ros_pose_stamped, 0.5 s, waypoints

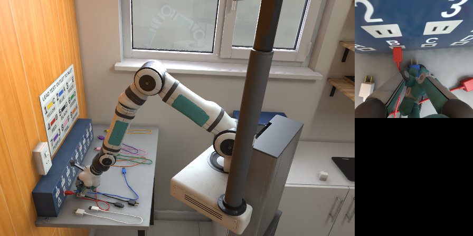R 610 294 24, 47 32 -82, -23 -86 -46, 18, tips 0 24 108, -22 9 82, 13 13 146, 5 -8 128, -14 -8 144. Base. Camera -285 825 944, 51 -71 -48, -80 -60 5
pose: {position: {x: 0.6105, y: 0.2942, z: 0.0238}, orientation: {x: -0.939, y: 0.169, z: -0.215, w: 0.208}}
gripper: {position: 0.0184}
thumb: {thumb_x: 0.0000, thumb_y: 0.0238, thumb_z: 0.1084}
index: {index_x: -0.0223, index_y: 0.0093, index_z: 0.0816}
middle: {middle_x: 0.0131, middle_y: 0.0134, middle_z: 0.1456}
ring: {ring_x: 0.0045, ring_y: -0.0078, ring_z: 0.1284}
little: {little_x: -0.0141, little_y: -0.0076, little_z: 0.1442}
base: {forward: 0.0000, left: 0.0000, turn_left: 0.000}

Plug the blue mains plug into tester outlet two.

pose: {position: {x: 0.6115, y: 0.2941, z: 0.0243}, orientation: {x: -0.939, y: 0.169, z: -0.217, w: 0.207}}
gripper: {position: 0.0034}
thumb: {thumb_x: 0.0000, thumb_y: 0.0282, thumb_z: 0.1004}
index: {index_x: -0.0195, index_y: 0.0069, index_z: 0.0936}
middle: {middle_x: -0.0017, middle_y: -0.0001, middle_z: 0.1353}
ring: {ring_x: 0.0090, ring_y: -0.0118, ring_z: 0.1219}
little: {little_x: 0.0043, little_y: 0.0031, little_z: 0.1309}
base: {forward: 0.0001, left: 0.0000, turn_left: 0.000}
